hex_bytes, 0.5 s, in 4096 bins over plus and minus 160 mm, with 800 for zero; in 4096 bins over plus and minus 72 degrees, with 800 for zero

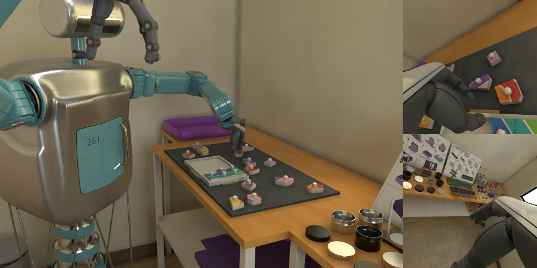R -125 21 558, 0 100 0, 91 0 -41, 96, tips 15 -12 123, 21 106 124, 4 106 125. L 130 411 1256, -1 100 1, -51 0 -86, 17, tips 15 -25 124, 15 -69 126, 7 -44 72. Base. Camera 496, 0 26 97, 100 0 0

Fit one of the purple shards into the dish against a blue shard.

8008008008008008000008008008008008008008008008008D647491480180A734D388008008008008008007F980581C800800800
